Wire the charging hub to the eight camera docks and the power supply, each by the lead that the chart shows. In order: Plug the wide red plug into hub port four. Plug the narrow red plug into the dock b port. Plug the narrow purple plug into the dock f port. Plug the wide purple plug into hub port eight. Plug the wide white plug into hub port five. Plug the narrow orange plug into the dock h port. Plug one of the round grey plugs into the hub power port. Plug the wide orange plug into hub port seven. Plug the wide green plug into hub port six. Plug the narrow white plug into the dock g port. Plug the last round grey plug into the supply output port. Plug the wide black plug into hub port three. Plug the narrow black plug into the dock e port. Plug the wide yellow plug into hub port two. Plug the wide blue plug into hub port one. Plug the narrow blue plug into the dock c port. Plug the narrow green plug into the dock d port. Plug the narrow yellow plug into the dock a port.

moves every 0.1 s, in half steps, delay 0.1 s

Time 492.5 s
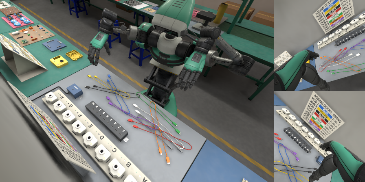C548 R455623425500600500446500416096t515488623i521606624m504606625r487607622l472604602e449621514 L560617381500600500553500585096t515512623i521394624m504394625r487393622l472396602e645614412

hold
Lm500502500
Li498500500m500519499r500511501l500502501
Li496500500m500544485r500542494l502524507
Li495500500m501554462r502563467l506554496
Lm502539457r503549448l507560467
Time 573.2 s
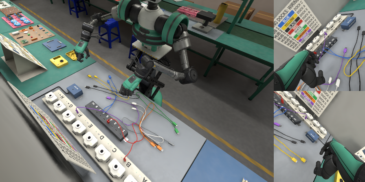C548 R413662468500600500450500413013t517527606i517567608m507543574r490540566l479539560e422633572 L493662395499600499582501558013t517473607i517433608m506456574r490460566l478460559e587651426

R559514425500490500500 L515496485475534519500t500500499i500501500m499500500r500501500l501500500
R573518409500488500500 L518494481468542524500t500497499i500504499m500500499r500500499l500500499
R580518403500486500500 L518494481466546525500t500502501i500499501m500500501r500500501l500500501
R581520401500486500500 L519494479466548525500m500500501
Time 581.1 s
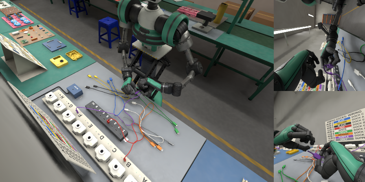C548 R505673400555543428453446431004t518533606i518560608m507545563r490542556l478542551e477674534 L508660400419553477552551432010t518471606i518435608m506456574r490460566l479461560e608660456

L491522506502496502500
L488530510503496505500
L488530510503496503500
L488528510
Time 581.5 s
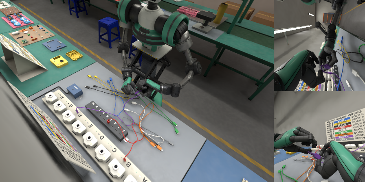C548 R505673400555543428453446431004t518533606i518560608m507545563r490542556l478542551e477674534 L506664401418552476553552433011t518471606i518435608m506456574r490460566l479461560e607662458

L489522506500498500500
L491518504
L493510503
L498504502
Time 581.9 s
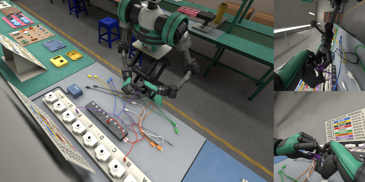C548 R505673400555543428453446431004t518533606i518560608m507545563r490542556l478542551e477674534 L504669402418552475553553434010t518471606i518435608m506456574r490460566l479461560e605663461

hold
hold
Lt500495500i500505500
hold
Li500505500
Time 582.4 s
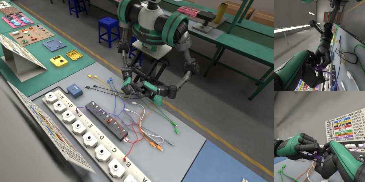C548 R505673400555543428453446431004t518533606i518560608m507545563r490542556l478542551e477674534 L504669402418552475553553434007t517469606i518438608m506456574r490460566l479461560e605663461

Lt500498500i501505500
Lt500499500i501505500
Lt500503500i500505500
Li500505500
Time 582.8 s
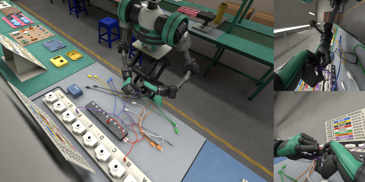C548 R505673400555543428453446431004t518533606i518560608m507545563r490542556l478542551e477674534 L504669402418552475553553434002t517467607i519444608m506456574r490460566l479461560e605663461

Li500505500
Lt501496499i501503498
Lt502487494i503510492m500500498r500500498l500500498
Lt503479489i504517487m500500497r500500497
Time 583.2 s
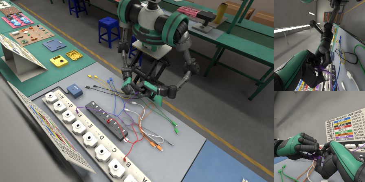C548 R505673400555543428453446431004t518533606i518560608m507545563r490542556l478542551e477674534 L504669402418552475553553434002t517469606i519447608m506457574r490460566l479461560e605663461

Lt503478487i505520485m500500497r500500497l501500497
Lm500500497r500500497
Lt503478486i505521484m500500497r500500497l501499498
Lm500500497r500500497l500500498
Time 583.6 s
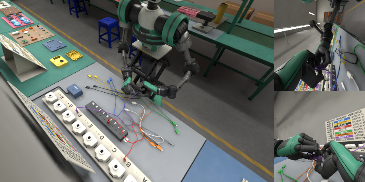C548 R505673400555543428453446431004t518533606i518560608m507545563r490542556l478542551e477674534 L504669402418552475553553434000t518466606i519446609m506456571r490460563l479460557e605663461

Lt503477485i505522483m500500497r500500497l500500498
hold
Rt502518490i503483490r500501499 Lm500500497r500499497l500499498
Rt501509496i502491496
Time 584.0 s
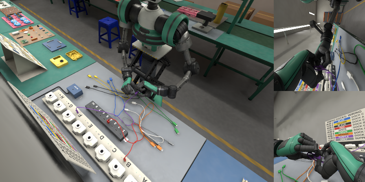C548 R505673400555543428453446431004t517533606i518560608m507545563r490542556l478542551e477674534 L504669402418552475553553434000t518466607i519446609m506456567r490460559l479460554e605663461

Rt500499500i499500500r500499500
Ri499501500r500499500 Lm500500497r499499499l500499498
Rt500498500i499502500
Rt500498500i500502500
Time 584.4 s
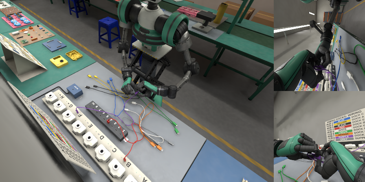C548 R505673400555543428453446431006t517532607i518561609m507545563r490542556l478542551e477674534 L504669402418552475553553434000t518466607i519446609m506456564r490459557l478459552e605663461

Rt500496500i499503499 Li505522482m500499499r500498499
Rt500494500i499506499m500499504r500499504l500500502
Rt500496500m500499507l501498505
Rm500499507r500499507l500499503
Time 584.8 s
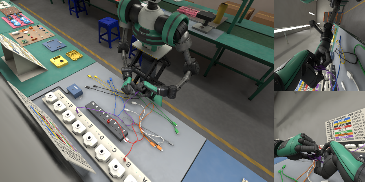C548 R505672400555543428453446431012t517528606i517565608m507544564r490541557l478542552e477674534 L504669402418552475553553434000t518466607i519446609m506455563r490457556l478458551e605663461

Rm499500506l501498505
Rr500500504
Rm500500502r500500502
R500500502m500500501r500500502l500500502
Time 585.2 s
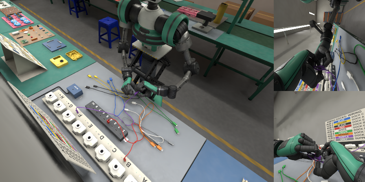C548 R505673400555543428453446431015t517526606i517568608m506543573r490540565l479539558e477674534 L504669402418552475553553434000t517466607i519446609m506455563r490457556l478458551e605663461

R497500503m500500501
R487498512
R473494523
R458494532
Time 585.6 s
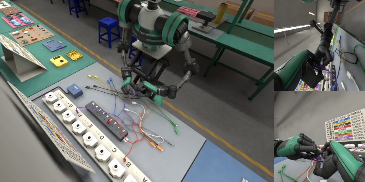C548 R503672402555543428453446431015t517526606i517568608m506543574r490540566l478539560e476674535 L504669402418552475553553434000t517466607i519446609m506455563r490457556l478458551e605663461

R451494537
R461494529
hold
hold
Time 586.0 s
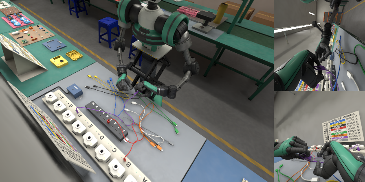C548 R495671408555543428453446431015t517526606i517568608m506543574r490540566l478539560e468674542 L504669402418552475553553434000t517466607i519446609m506455563r490457556l478458551e605663461

hold
R500500500
hold
hold
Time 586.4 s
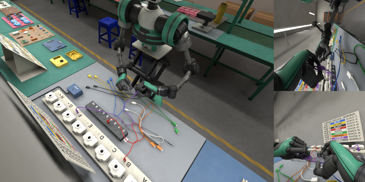C548 R495671408555543428453446431015t517526606i517568608m506543574r490540566l478539560e468673542 L504669402418552475553553434000t517466607i519446609m506455563r490457556l478458551e605663461

hold
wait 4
R488496510502500502500t500501500i500499500 L490498498502494498500
R473494519505500503500 L477498493507486495500
R449488536511502506500 L454498486514472491500
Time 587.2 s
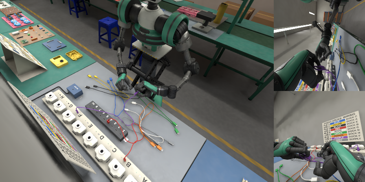C548 R495671408555544429453446431014t517526606i517568608m506543574r490540566l478539560e467673542 L503669402419552475554553435000t517465607i519446609m506455563r490457556l478458551e605664461

R430486552516504510500 L437496478519462488500e499496477
R415482564520504512500 L423494475524454485500e498490461
R410482567522504513500 L420494473524450483500e486490450
R411480565524506513500 L422492473524450485500e459506461
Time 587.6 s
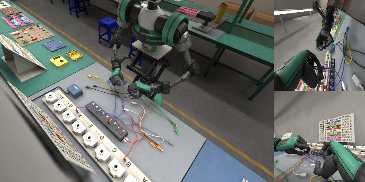C548 R482669418550554432454450426013t517527606i517567608m506543574r490540566l478539560e457671551 L492669398431563464572555456000t517465607i519446609m506455563r490457556l478458551e604663456

R413486563526506514500 L426492474523450487500e419534487
R409488562527506516500 L424492474523448487500e377556513
R404490565533506519500 L420492471526446485500e344556524
R402492567536506522500 L418494470526446483500e334536520
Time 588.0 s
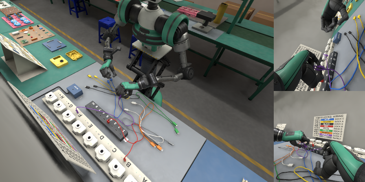C548 R464667431541569441455459421013t517527606i517567608m506543574r490540566l478539560e442661561 L477669392451575456586551491000t517465607i519446609m506455563r490457556l478458551e590668452

R406496566538508522500 L420494473526448483500e351510501
R407496564538508522500 L420494475526448483500e371484471
R404496565540508523500 L418492474526446483500e385462447
R400494567540508523500 L418496472526446483500e389448437
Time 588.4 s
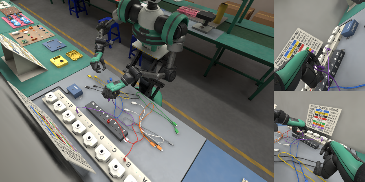C548 R444666445526587459456473415013t517527606i517567608m506543574r490540566l478539560e430648569 L462668387475588459587539530000t517465607i519446609m506455563r490457556l478458551e560671452

R400496567542510523500 L420502473526448483500e394436443
R404498565540508523500 L431520479522454484500e410436452
R409496560539508520500 L442534484519462488500e433440461
R428498550531506517500 L461548490514470491500e455454470
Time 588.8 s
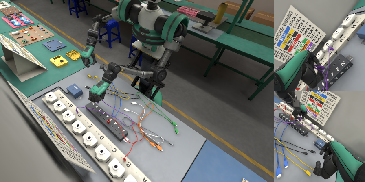C548 R424666459510598483453489412013t517527606i517567608m506543574r490540566l478539560e423636573 L447669382498595470575521563000t517465607i519446609m506455563r490457556l478458551e540660440

R450498534522504513500 L475548493509480494500e474468478
R473498519512502509500 L487540495505488497500e489480485
L495526497e500490490
L498512500e504496493
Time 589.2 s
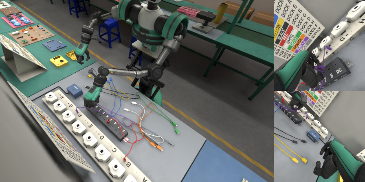C548 R412666468500600499451499413013t517527606i517567608m506543574r490540566l478539560e421631574 L441679381508597478564512575000t517465607i519446609m506455563r490457556l478458551e533652436

R500500500
hold
hold
hold
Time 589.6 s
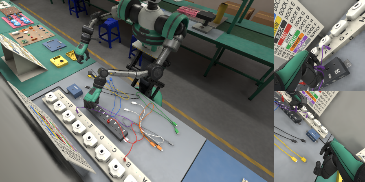C548 R411666468500600500451500413013t517527606i517567608m506543574r490540566l478539560e421631574 L441680381507597478564512576000t517465607i519446609m506455563r490457556l478458551e534652435

L499506504498496500500
L494512507496492499500
L494518507498492500500
L497516503500492500500
L500514502500492500500
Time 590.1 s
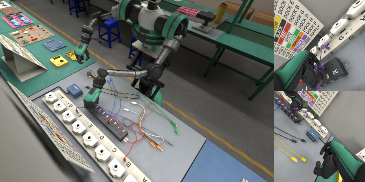C548 R411666468500600500451499413013t517527606i517567608m506543574r490540566l478539560e421631574 L440682381509597477561513578000t517465607i519446609m506455563r490457556l478458551e532652436

L502512500
L500512498500508500500
L500512498500520500500e524504485
L502512498500514498500e520498482
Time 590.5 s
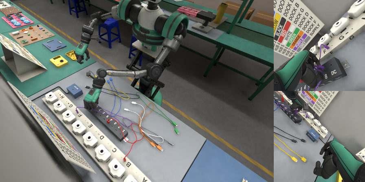C548 R412666468500600500451499413013t517527606i517567608m506543574r490540566l478539560e421631574 L440683382508597477560514579000t517465607i519446609m506455563r490457556l478458551e532652436

L502512498500498498500e506494489
Le498496498
hold
hold
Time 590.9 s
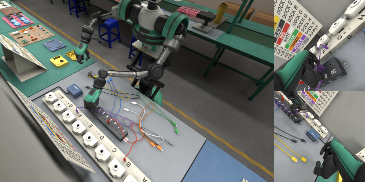C548 R412666468500600499451499413013t517527606i517567608m506543574r490540566l478539560e421631574 L440684382508597476563514577000t517465607i519446609m506455563r490457556l478458551e534651434

hold
L502516498500498500500
L502524498500498502500
L502528500
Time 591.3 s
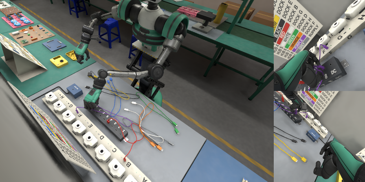C548 R412666468500600500451499413013t517527606i517567608m506543574r490540566l478539560e421631574 L440684382508597476562514577000t517465606i519446609m506455563r490457556l478458551e534651434

L502532498
L500528498
L500530498
hold
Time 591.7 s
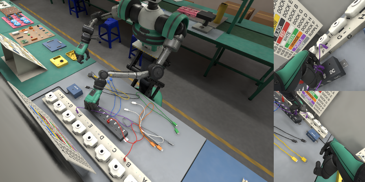C548 R412665468499600499451499413013t517527606i517567608m506543574r490540566l478539560e421631574 L440685382506597476562516577000t516465606i519446609m506455563r490457556l478458551e534652435

hold
hold
L502522498t504480489i505521484m500501501r500500501l500500501
L502518498t503490495i502509492m500501505r500502503l501501503
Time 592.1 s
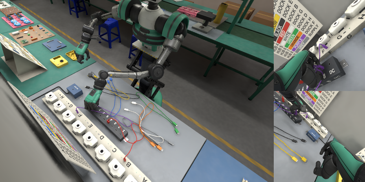C548 R412665468499600499451499413013t517527606i517567608m506543574r490540566l478539560e421631574 L440686382506597476562516577000t516465606i519446609m506455563r490457556l478458551e534652435

L502510498500500498500t502502499i500495497m500500506r500503506l501502507
L502502498500500500500t502506502i499489499m500501509r500501505l500502504
L500496500t501508503i498489500m500501508r500500503l500501502
L500492500t501507502m500501506r500500502l500500502
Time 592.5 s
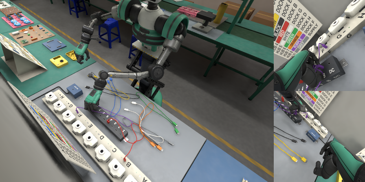C548 R412666468500600500451499413013t517527606i517567608m506543574r490540566l478539560e421631574 L440686382506597476562515577003t517467605i519441607m506456569r490460562l479460556e535653435

L500488500t501505501i500498500m500500502r500500502
L505478497t501503500i500501500r500500502
L509458494t500501500i500501500r500500503l501500502
L519438488t500495498i500503499m500500499r500500501l501500501e516482471
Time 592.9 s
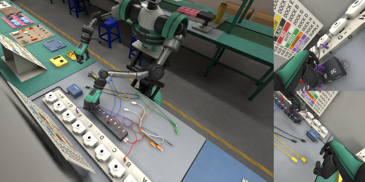C548 R411666468500600500451499413013t517527606i517567608m506543574r490540566l478539560e421631574 L440684381506597476562515577013t518474607i518434608m506457575r490459564l478460558e535652434

L533422489502502500500t500492497i501505498m500500497r500500498l500500498e532478458
L550420494504504501500t500491497i501506497m500500497r500500497l500500497e543484460
L570430509508510502500t500502501i500498501m500500501r500501501l500501501
L590446521512514501500i499496502r500500502l500500502
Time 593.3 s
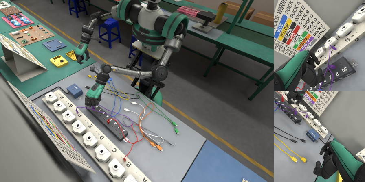C548 R411666468500600500451500413013t517527606i517567608m506543574r490540566l478539560e421631574 L447670380505597477563515576004t518467604i518439606m506457572r490459563l479460557e540649428

L606466531516516499500r500500502l500500502
L613480536518518500500r500500501
L612490538518518502500
L609496537516518501500
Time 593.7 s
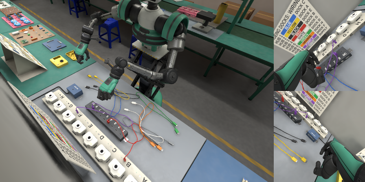C548 R412666468500600500451499413013t517527606i517567608m506543574r490540566l478539560e421631574 L469662387502599487571508570010t518471606i518435608m506457574r490460566l478461559e563654425

L605498537516518499500
L597500533516518499500e596498510
L574500526513514499500
L550500517509508498500
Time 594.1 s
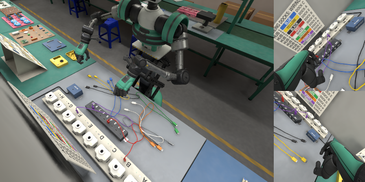C548 R412666468500600500451499413013t517527606i517567608m506543574r490540566l478539560e421631574 L486662393500600496578503562011t518472606i517435608m506457574r490460566l478461559e578655427

L525500509
hold
L500500500502500500500
hold
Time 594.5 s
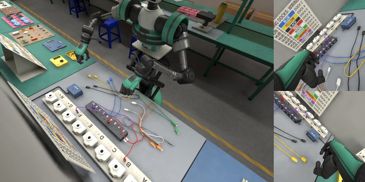C548 R412666468500600500451499413013t517527606i517567608m506543574r490540566l478539560e421631574 L493662396500600499581500559011t518472606i517435608m506457574r490460566l478461559e585654428

hold
B500503505
B501510519
L502500498 B502520536
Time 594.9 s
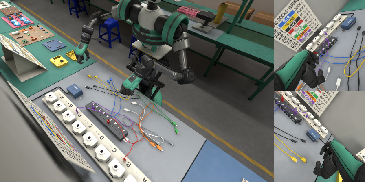C548 R412666467500600499451499413013t517527606i517567608m506543574r490540566l478539560e421631573 L493662395500600500580500560011t518472606i518435608m506457574r490460566l478461559e585654428

B503526547
R508498493 B502525545
B502517531
hold
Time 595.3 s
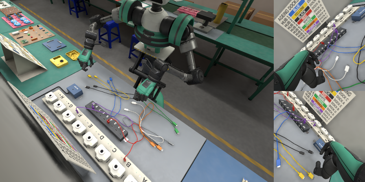C548 R425666447500600500461500408013t517527606i517567608m506543574r490540566l478539560e422631554 L515662384500600500573500568011t518472606i517435608m506457574r490460566l478461559e601654428

hold
hold
hold
hold
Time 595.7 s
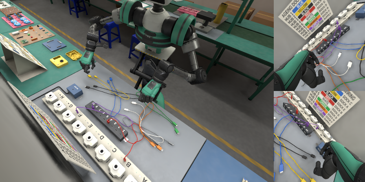C548 R427666445500600499463499407013t517527606i517567608m506543574r490540566l478539560e423631550 L517661384500600500572500570011t518472606i517435608m506457574r490460566l478461559e604654429

hold
hold
hold
hold
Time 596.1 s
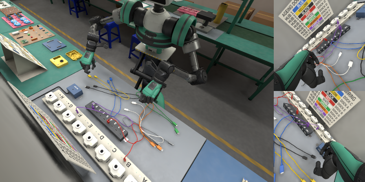C548 R428666444500600500463500407013t517527606i517567608m506543574r490540566l478539560e423631550 L519662383500600500572500570011t518472606i517435608m506457574r490460566l478461559e605654428

hold
R514500491 L503500495495506503500
R530502482500498500500 L506498491491512506500
R558506467500496500500 L510496484483524511500
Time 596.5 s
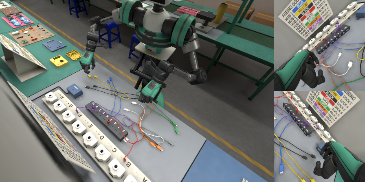C548 R429666443500600500463500407013t517527606i517567608m506543574r490540566l478539560e423633548 L518662383499600498573502568011t518472606i517435608m506457574r490460566l478461559e606654429

R579510456500494500500 L513496478479532514500
R598514443500492500500 L516498473472540518500
R605514439500492500500 L516498471469544520500
R609512437500492500500 L517496469469548522500
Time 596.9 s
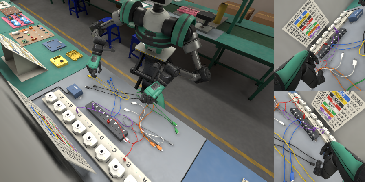C548 R442668435500600500467500406013t517527606i517567608m506543574r490540566l478539560e425639538 L520661379489598486584517552011t518472606i517435608m506457574r490460566l478461559e613654433

R609512437500494500500 L517494469469548522500
R605512439500492500500 L517494469469546522500
R602514442500492500500e545518415 L517496469469546522500
R602514442500492500500e549512416 L517496469469544522500
